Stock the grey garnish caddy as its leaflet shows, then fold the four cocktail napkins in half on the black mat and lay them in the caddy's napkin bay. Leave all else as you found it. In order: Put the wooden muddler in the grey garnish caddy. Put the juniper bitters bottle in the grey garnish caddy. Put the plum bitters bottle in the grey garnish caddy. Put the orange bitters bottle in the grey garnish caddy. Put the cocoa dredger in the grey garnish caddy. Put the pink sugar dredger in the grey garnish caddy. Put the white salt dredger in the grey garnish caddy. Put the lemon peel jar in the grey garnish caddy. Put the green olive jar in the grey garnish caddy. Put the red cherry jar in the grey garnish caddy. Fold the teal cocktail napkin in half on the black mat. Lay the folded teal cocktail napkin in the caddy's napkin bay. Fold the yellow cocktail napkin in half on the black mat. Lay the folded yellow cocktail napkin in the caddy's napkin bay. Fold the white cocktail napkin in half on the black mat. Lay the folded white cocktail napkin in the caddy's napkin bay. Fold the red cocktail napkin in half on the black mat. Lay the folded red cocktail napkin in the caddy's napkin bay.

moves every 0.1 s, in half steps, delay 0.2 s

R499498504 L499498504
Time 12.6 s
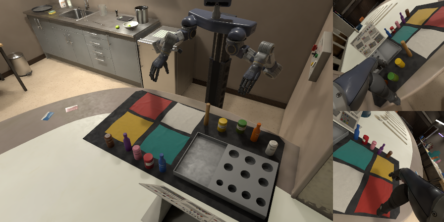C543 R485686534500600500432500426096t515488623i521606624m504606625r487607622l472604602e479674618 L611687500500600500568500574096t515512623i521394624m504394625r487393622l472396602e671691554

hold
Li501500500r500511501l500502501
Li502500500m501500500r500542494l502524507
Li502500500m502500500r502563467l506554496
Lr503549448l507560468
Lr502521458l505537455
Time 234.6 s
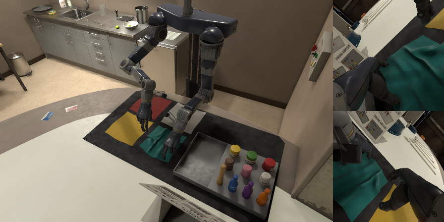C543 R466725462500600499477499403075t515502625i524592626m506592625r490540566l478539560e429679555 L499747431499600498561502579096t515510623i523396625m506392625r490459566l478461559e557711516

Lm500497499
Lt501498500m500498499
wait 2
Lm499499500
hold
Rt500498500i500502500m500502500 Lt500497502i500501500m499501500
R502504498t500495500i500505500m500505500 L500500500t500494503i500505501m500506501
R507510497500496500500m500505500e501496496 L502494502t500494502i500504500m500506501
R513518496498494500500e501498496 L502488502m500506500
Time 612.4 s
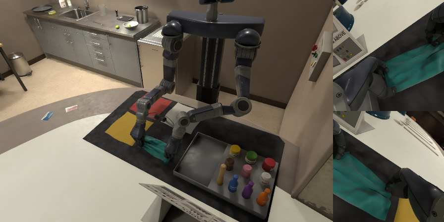C543 R458746444512599496452502412000t516551623i516565625m506545563r490543556l478542551e494710540 L500745426500597523549480585032t515486624i515421625m507457574r490460566l479461560e591681450

Lt500493500i501507500m500500497r500500497l500500497
Ll501500497
Lt500496500m500500497r500500497
Lm500500497r500500497l500500498
Lt500499500r500499498
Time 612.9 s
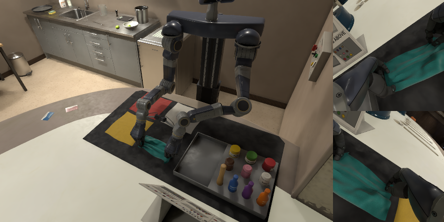C543 R458746444512599496452502412000t516551623i516565625m506545563r490543556l478542551e494710540 L500745426500597523549480585023t515480624i515426625m507457571r490460563l479461557e591681450

hold
L502500502m500500501r500500501l500500501
L502502502t500501500m500500502r500500502
Lm500500503l501500502
Lr500500502
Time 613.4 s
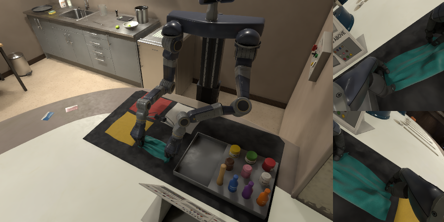C543 R458746444512599496452502412000t516551623i516565625m506545563r490543556l478542551e494710540 L500745426500597523549480585022t515479624i515427625m507457570r490460562l478461556e591681450

hold
Ll500500501
Lm500500501
hold
Lr500500501
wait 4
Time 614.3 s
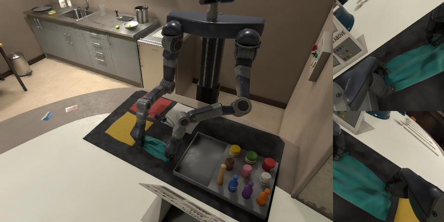C543 R458746444512599496452502412000t516551623i516565625m506545563r490543556l478542551e494710540 L500745426500597523549480585023t515479624i515427625m507457573r490460565l479461558e591681450

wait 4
L502500502i500500501
L502496502t500501500m500500501l500500501
L504490503i500499500r500500501
L502486500t500501500
L498486498498500502500
L496488497495500503500
L493492493491500506500
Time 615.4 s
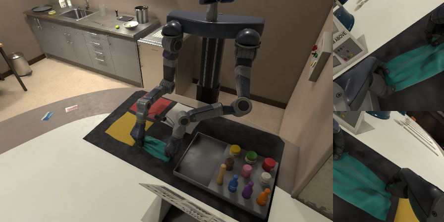C543 R458746444512599496452502412000t516551623i516565625m506545563r490543556l478542551e494710540 L500743426500597523549480585024t515480624i515426625m507457574r490460566l479461559e591681450

L492496490488500508500
L490500490488500508500
L490500488488500508500
L492502490486500508500
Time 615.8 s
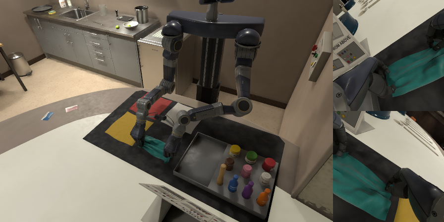C543 R458746444512599496452502412000t516551623i516565625m506545563r490543556l478542551e494710540 L498742424496599516550488586024t515480624i515426625m507457574r490460566l479461559e592682450

L493502493488500508500
L495504495493500505500
L498508498
L500510500
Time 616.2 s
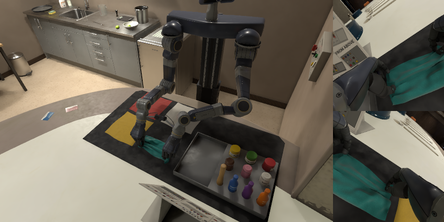C543 R458746444512599496452502412000t516551623i516565625m506545563r490543556l478542551e494710540 L496743422491599509550497586024t515480624i515426625m507457574r490460566l479461559e592683451

Rt501515494i502482494 L500510500
L502508500
L502506502
L502504502
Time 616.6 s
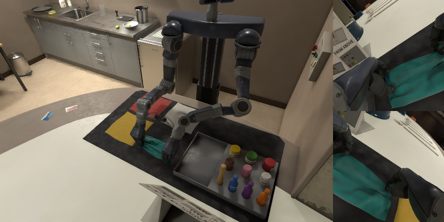C543 R458746444512599496452502412000t516551623i515565625m506545563r490543556l478542551e494710540 L495745421490599507550499586024t515480624i515426625m507457574r490460566l479461559e592684452

L502504502
hold
hold
hold
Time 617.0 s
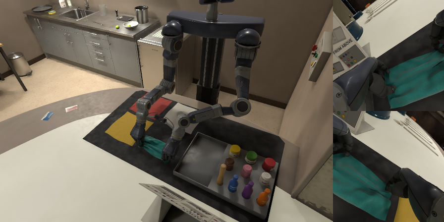C543 R458746444512599496452502412000t515551623i515565625m506546563r490543556l478542551e494710540 L495746421490599507550499586024t515480624i515426625m507457574r490460566l479461559e592684452

hold
L502502502i499500501
hold
hold
L502504500500500500500i500499500
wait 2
Li500498500
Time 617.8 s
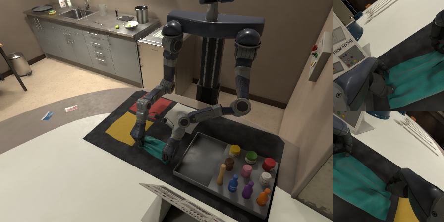C543 R458746444512599496452502412000t515551623i515565625m506546563r490543556l478542551e494710540 L495746421489599507551499586024t515480624i515427626m507457574r490460566l479461559e592684452

hold
hold
hold
Li500497500
hold
hold
Li500497501
Lt500501500
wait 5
Li499496500
hold
hold
hold
hold
Li500496501
hold
hold
hold
hold
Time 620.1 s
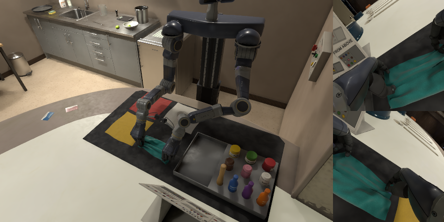C543 R458746444512599496452502412000t515551623i515565625m506546563r490543556l478542551e494710540 L495746421489599507550499586025t515481624i515426625m507457574r490460566l479461559e592684452

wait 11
Li500495500
hold
hold
hold
hold
Lt500498500i500499500
L503504505t500495500i500503500
L505504507i500504500
L506504509t500496500
L506504511t500496500i500505500
L508506512i500501500
L508506512t500497500i500501500
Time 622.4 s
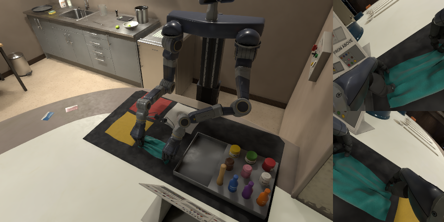C543 R458746444512599496452502412000t515551623i515565625m506546563r490543556l478542551e494710540 L495746422489599507550500586020t515476624i515425625m507457574r490460566l479461559e593685453

L508506512t500497500
L508506512t500497500i501501499
Lt500497500
L506506509t500497500i501501500
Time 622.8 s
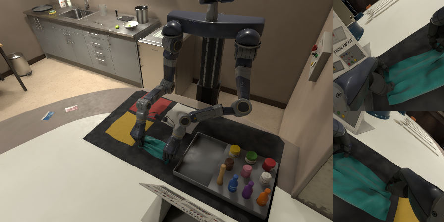C543 R458746444512599496452502412000t515551623i515565625m506546563r490543556l478542551e494710540 L496746423489599506550500586018t515472624i514421626m507457574r490460566l479461559e594686453

hold
L505506507i499500500
Lt500499500
hold
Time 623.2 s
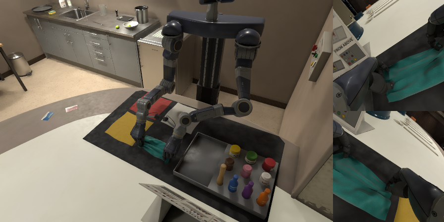C543 R458746444512599496452502412000t515551623i515565625m506546563r490543556l478542551e494710540 L497746424489599507550500586015t516468624i515420625m507457574r490460566l479461559e594686453

Lt499499500i500501500
hold
Lt500498500
Li500501500
hold
L504504503t500498500
Li500501500
Lt500498500
Lt500497500
hold
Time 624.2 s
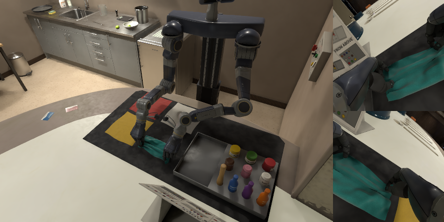C543 R458746444512599496452502412000t515551623i515565625m506546563r490543556l478542551e494710540 L497746424489599507550499586013t515465625i515418625m507457574r490460566l479461559e594686453

Lt500497500
Lt499496500
L502506500
Lt500495499
Lt501494498i501506500
Lt501486495i501514499m500500498r500500498l500500498
Lt502479492i502521497m500500497r500500497
Lt502481492i502520496m500500497l501500497
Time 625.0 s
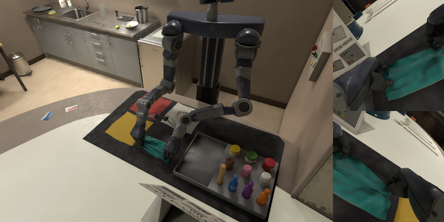C543 R458746444512599496452502412000t515551623i515565625m506546563r490543556l478542551e494710540 L497746424489599507550499586004t516459624i515423625m507457573r490460565l479461559e594686453

Lt501488495i502516496m500500497r500500497
Lt500493498i501510497m500500497r500500497l501499498
Li501510497m500500497l500500498
Lt500492497i501511497m500500497r499500497l500500498
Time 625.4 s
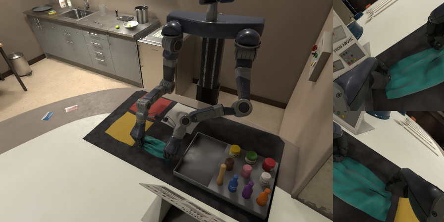C543 R458746444512599496452502412000t515551623i515565625m506546563r490543556l478542551e494710540 L497747424489599507550499586000t517445618i516436623m507457570r491460562l479461556e594686453

Li501512497m500500497l500500498
L502504502t501491497m500500497r500499497l500499498
Li502513496m500500497l500499498
L504506503t501490496i502513496m500500497r500499498l500499498
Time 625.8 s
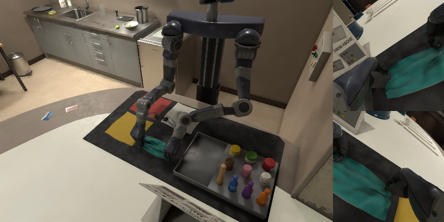C543 R458746444512599496452502412000t515551623i515565625m506546563r490543556l478542551e494710540 L497747424489599507550499586000t516444619i516435624m507456566r490460559l479460553e594686453

Li502514496m500499497r499499499
Ll500499499
Lt500489496r500499499
Lr500498499
hold
Lt501487494i503517495
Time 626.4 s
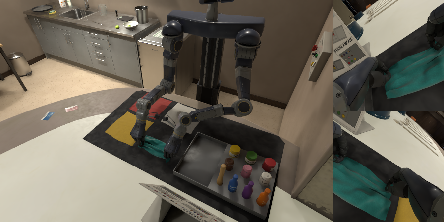C543 R458746444512599496452502412000t515551623i515565625m506546563r490543556l478542551e494710540 L497747424489599507550500586000t517444621i516435624m507454563r490458556l478458551e594686453

hold
hold
hold
hold
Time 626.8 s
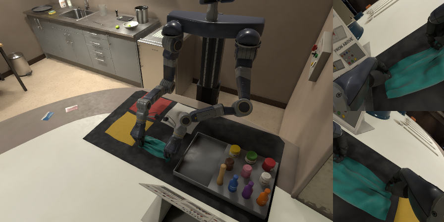C543 R458746444512599496452502412000t515551623i515565625m506546563r490543556l478542551e494710540 L497747424489599507550500586000t517444622i517436625m507454563r490457556l478458551e594686453

R500500502
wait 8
R500498500 L501504504
R500496500 L502502502
R500494500 L500498502
R500490500 L500494500
R500486500 L500490500
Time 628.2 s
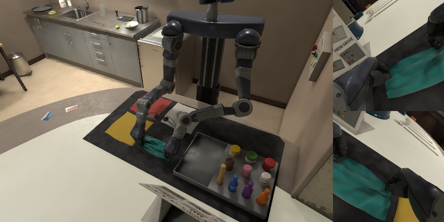C543 R458746444512599496452502412000t515551623i515565625m506546563r490543556l478542551e494710540 L497747424489599507550499586000t517444622i517435625m507454563r490457556l478458551e594686453

R502486500 L502488500
R502486502 L502486498i501518494
R502488502 L502486498t498509503i498501500m500502511r500503510l501503509
R500492500 Li499503501
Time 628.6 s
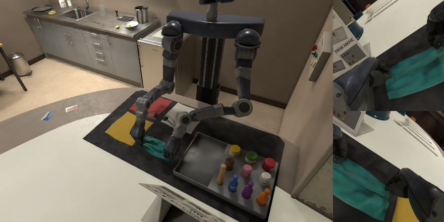C543 R458743444512599496452502412000t515551623i515565625m506546563r490543556l478542551e494710539 L497744424490599507550499586000t517444622i516435625m507454563r490457556l478458551e594685453

Li500504500r500502508
Li501505500
R502498502 Lt499508500i501507500
Rt501509496i502485496m500499501r500500501l500500501 Lt499520501i500497500
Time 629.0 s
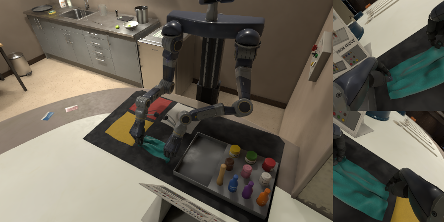C543 R458742444512599496452502412000t515551623i515565625m506546563r490543556l478542551e493710539 L497744423490599507550499586000t516453625i516439626m507456573r490460566l479461560e594685453

R502496502t500490501i501496499m500499504r500499504l501499503 L502496502t500520500i499487500
R502494502t500478502i500505500m500499506r500498508l501498507 L502492502t500519499
R502490500t500476501i499509501m500499509r500499505l500499505 L502490500t500511499i499491500
R502488500t499478500i499509501l500499502 L502490500
